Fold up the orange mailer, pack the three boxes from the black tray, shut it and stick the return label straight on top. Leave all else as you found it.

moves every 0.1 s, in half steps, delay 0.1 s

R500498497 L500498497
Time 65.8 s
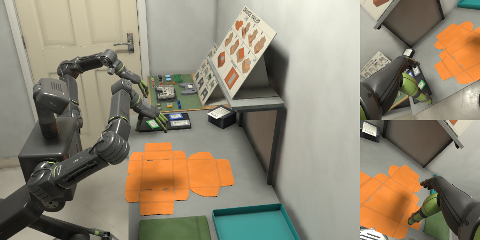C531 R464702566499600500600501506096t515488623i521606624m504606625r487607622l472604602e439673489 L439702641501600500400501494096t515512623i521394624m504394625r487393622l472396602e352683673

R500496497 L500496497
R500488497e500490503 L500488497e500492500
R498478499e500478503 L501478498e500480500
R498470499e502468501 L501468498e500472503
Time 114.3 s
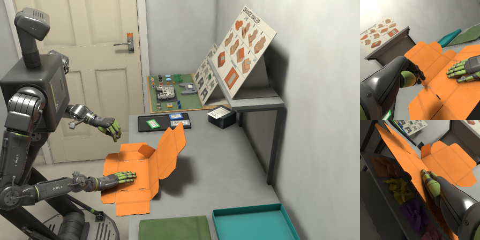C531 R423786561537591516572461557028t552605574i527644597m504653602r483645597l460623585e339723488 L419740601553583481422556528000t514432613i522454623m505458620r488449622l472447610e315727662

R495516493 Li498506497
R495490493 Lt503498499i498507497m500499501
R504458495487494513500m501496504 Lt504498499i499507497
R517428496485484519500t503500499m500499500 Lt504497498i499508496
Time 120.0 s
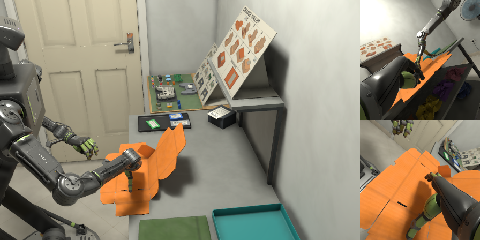C531 R439765557499600499490501599096t515463606i521630607m504630608r488631604l469625583e400706475 L386762594559570459443572540000t514433610i521454619m505459614r487432622l472430610e284714653

R498520499501500498500 L493590489492508488500t496565515i503452506m497445512r500473500l498471496
R498518499 L507584488494506492500t497578514i501449506m497438511r500464497l500472491
R498512499 L508552494495504496500t494584511i501440500m498434509r501477497l501481491
R498508499m499500501 L504518498t500554497i497466493m501454497r500484496
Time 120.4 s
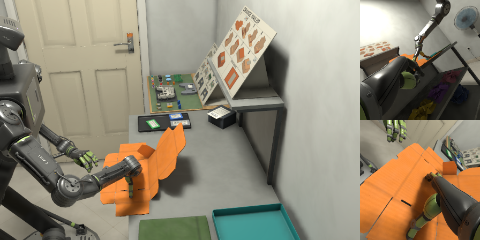C531 R439773557500600501490499600096t515463606i521630607m505630607r488631604l469625583e399708476 L383783593561560448454580539019t514461623i524422627m503433624r487404622l471402606e292724644

R503508500t499500500 Lt503521493i498483494m502482496r500491497l500493495
R510508500m498499502 Lt505510496l499495496
R513508500m498499503 Lt501505498
R514508499t498501500m498498503 Lt500502499r500499499
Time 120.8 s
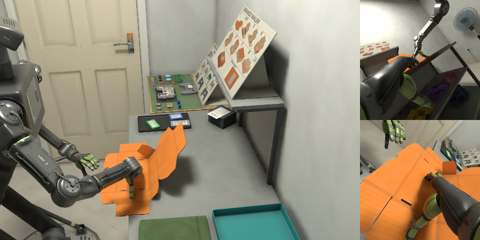C531 R440774557500600502490498599096t515463606i521630607m505632606r488631604l469625583e399708477 L384785592561559447455580539096t515519619i521387620m504387621r487386618l472390598e294725643

R514508499m497497503 Lt501500500
R514508499t499501500m497495504 Lt503500500
R510508498m497494504 Lt500499500
Lt499500500
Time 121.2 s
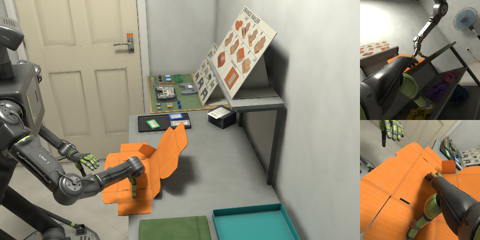C531 R443774558500600502490498599096t515463606i521630607m505634606r488631604l469625583e400708479 L384785592561560448455580539096t516520619i521386620m504386621r487385617l472388597e294725643

Rt500501501m497493505
Rm497492505
Rm497491505
R502514494
R502520494m497490505
R502526494m496490505
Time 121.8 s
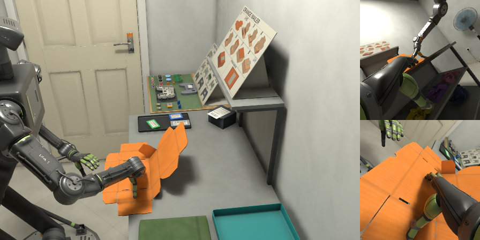C531 R443774558500600503489498599096t515463605i521630607m505633606r488631604l469625583e400708479 L384785592561560448455580539096t515520619i521386620m504386621r487385617l472388597e294725643

R502528494t500502502m496489506
R501528493
Rm496488507
Rt499503503
Rm495487508
L503502500
R501532493m495486508 L507520495498500499500
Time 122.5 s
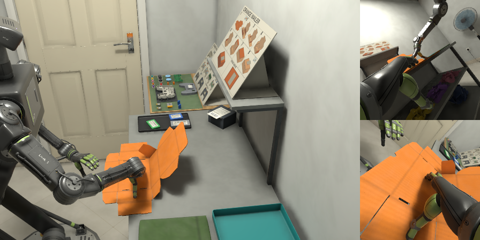C531 R443774559501600503489497599096t516463605i521630607m505633606r488631604l469625583e400709480 L384785592561560448455580539096t515520619i521386620m504386621r487385617l472388597e294725643

R502534491 L515534491497500495500
Rt498504504m495485509 L530526489
Rm494485509 L543512489
Ri499500501m494484509 L549502488
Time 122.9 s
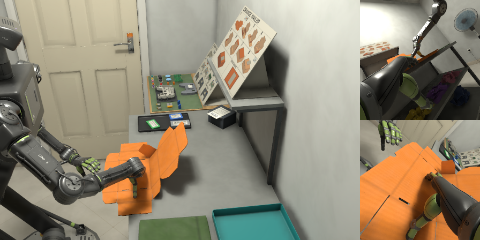C531 R443774559501600503489497599096t516463605i521630607m505633606r488631604l469625583e400709480 L386790591563557447457582537096t515520619i521386620m504386621r487385617l472388597e299729639

L546496488t500498501r500503502l500502502
L526480490502498504500t500493502i500503501m500502500
Rt497505505i501500501m497483510 L510464490503496505500t500488504i500505502m500503501r500505503l499505504
L504456493505496507500i500505502m500503501
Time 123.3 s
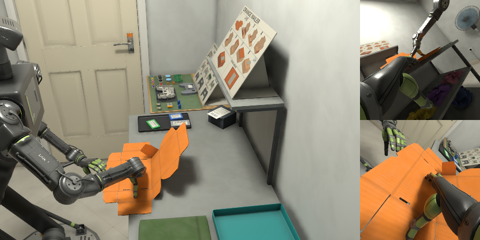C531 R444774559501600503489497599096t516463605i520630607m502632606r488631604l469625583e400709480 L394790588562557447457582537096t515520619i521387620m504386621r488387618l473389597e303731638

Rm498483510 L505456494505496509500t500492502i500504501r500502501l499503502
Rt497505504i501499500m499482509 L509456495507494511500t500494501i500503501m500502500
Rt496505504 L514454496508492509500t500495501i500503501m500502500
Rm500482509 L517454496508492512500t500495501i500503501m500502501r499494499
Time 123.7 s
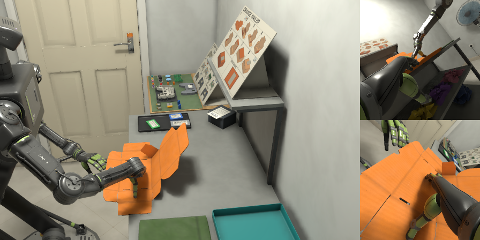C531 R444774559501600504490496599096t516463605i520631608m502632607r488631604l469625583e400709480 L394780587561564453449577539096t515506623i521393622m504390622r488399622l472394601e297727642

Ri501499500 L521456494510492513500t500495501i500503501m500502501l500501501
R498536490m500481510 L526458493510490513500t500495501i500503501m500502501
Rm501481510 L530458491510488516500t500492502i500507503m500507503r499497499l500504502
Rt496505505 L533462491510486516500t500482502i500515504m500515502r499506499l500510505
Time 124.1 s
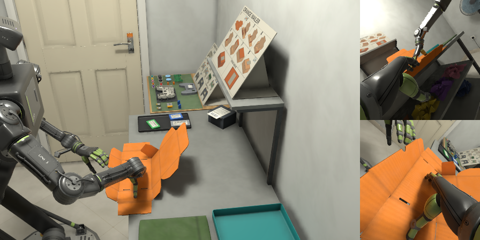C531 R444774559501600504490496599096t515463605i521630607m502632607r488631604l469625583e400709480 L398771587557573462439569540091t515500624i521397623m504392623r488400623l472395602e296724647

Rm501480510 L536464491512484517500m500513502
L540470492510484519500t501485499i500512501m500510500r499503499l500507503
L543474492511482522500t500493499m500505500r499500499l500505502e561512517
Ri499500500m501479510 L545480493511482522500t501489497i500509499m500507499r499501499l500505502
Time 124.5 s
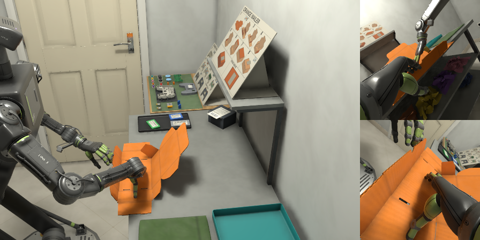C531 R444774559501600504491496600096t515463605i522629607m503632607r488631604l469625583e400709480 L404764585551582474426557537058t516483626i521412627m504407625r489411622l472405607e303725652

Rt496506505 L545482493509482520500t500487496i500513498m500513499r499508500l500512502
Rt495506505 L546486491509482520500t501482494i500516497m500515499r499509500l500513501
Rm500478510 L549490491508482519500t501486495i500514497m500515499r499511500l500514500
L551496495506482521500t501485495i500513497m500513499r499509500l500510500
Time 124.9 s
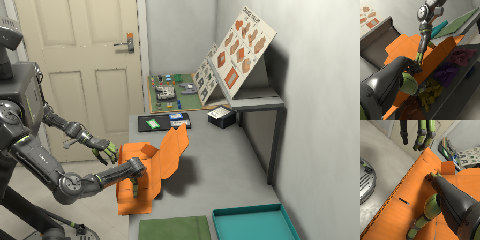C531 R444774559501600504491496600096t516463605i521630607m504632607r488631604l469625583e400709480 L412760583540590486414543529029t516467622i521427625m504420624r488421621l473417609e316730649

L549502497506482521500t500491498i500509499m500509499r499507500l500509500
Rm501477510 L549506497505480519500t501490497i500509499m500508499r499505501l500507500
Rt495506505 L545508498503482518500t501491497i500508498m500508499r500505501l500507500
L531506500503490513500t501490496i500508498m500508499r500505500l500506500
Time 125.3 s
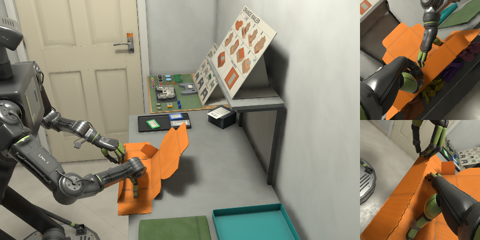C531 R444774559501600504491496600096t515463605i521630607m503632607r488631604l469625583e400709480 L422759582529596494406529517001t517453617i521440623m505433623r487432621l473429609e329734639

L509504502500498503500t501490496i499509497m500507499r500505500l500506500
Rm501476510 L479496503499500492500t501490496i499510497m500505500r500503500l500505500
Rt494506505 L455492504497500485500t501490496i499511497m500504500r500503500l500504500
R493536489 L446496510497500479500t502489495i500513496m500503500r500503500l500504500
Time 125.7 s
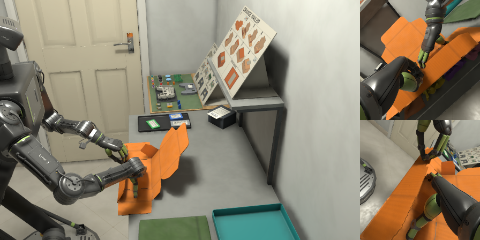C531 R444774559501600504491496600096t516463605i521630607m504632607r488631604l469625583e400709480 L423759582527596496405527513000t517449617i520441623m505443622r488439621l473437609e330735636

L445504514496500476500t502489495i500514496m500503500r500504500l500503500e408484523
Rm501475509 L449512521496500476500t502488494i500515495m500504499l500503500e410478524
L457518530495500478500t502487494m500504499r500503500l500503500
R496538489 L465520539497502482500t502486493i499515494m500504499r500503500l500503500
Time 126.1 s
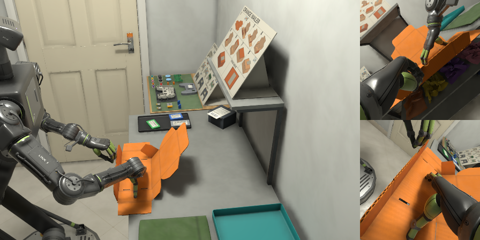C531 R444774559501600504491496600096t515463605i521630607m504632607r488631604l469625583e400709480 L413759585541591495410541512000t516448618i521442624m505445623r488443621l473441609e311732641

Rt495507505m501475510 L475520547497504487500i498515494m500504499
L482520550499502489500t502486492i498516493m500505498r500502500l500502500
L485518547498500490500t499510506i499502501m500501502r500503500l500503500
Rm501475510 L491512526499500494500l500503500
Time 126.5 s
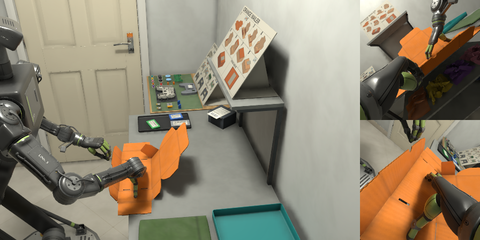C531 R444774559501600504491496600096t515463605i521630607m504631607r488631604l469625583e400709480 L405763595553584492417554512000t516448618i521442625m504447623r488446621l473444609e297726645

Rt495507506 Li500504500m500501502r500502500
L504500501500500500500t499504503i500507500m500502501
Lt500498500i500504499m500501500
Lt502483493i499511495m500505497
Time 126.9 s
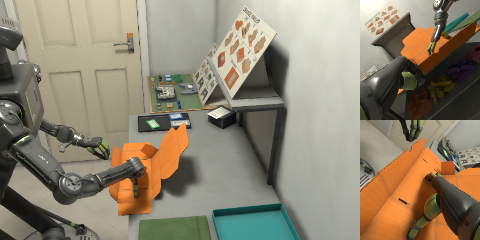C531 R444774559501600504491496600096t514463605i521630607m504631607r488631604l469625583e400709480 L404765599555583491418556512000t515457624i521445626m504448625r488449621l473447609e293724644

Lt502479491i499513494m500507497
Lt503474487i499515492m500508496
Rm501474510 L504502498t505470484i498519491m501509496
Rt496507506 L505502497
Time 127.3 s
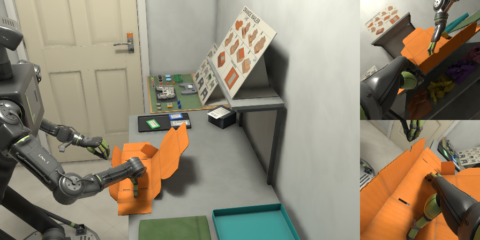C531 R444774559501600504491496600096t515463605i521630607m504631607r488631604l469625583e400709480 L404765599555583491418556512000t515453623i523447626m504450625r488449621l473447609e293724644

Li496518492
Rm501474511 Lt504477487i497518492
L504500501t504478488i498518492m500507496
Lt504479489
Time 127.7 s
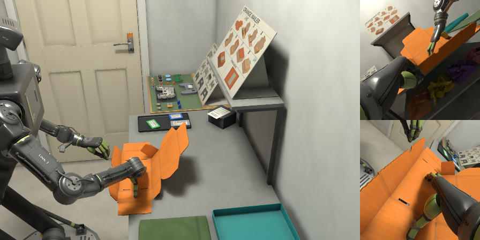C531 R444774559501600504491496600096t515463605i521630607m504631607r488631604l469625583e400709480 L404765598555583491418556512000t514449622i520445626m504450625r488449621l473447609e293725643

hold
Lt505480490i502518492m502506497
Lt505481490i502518493
Lt505480489i502519492
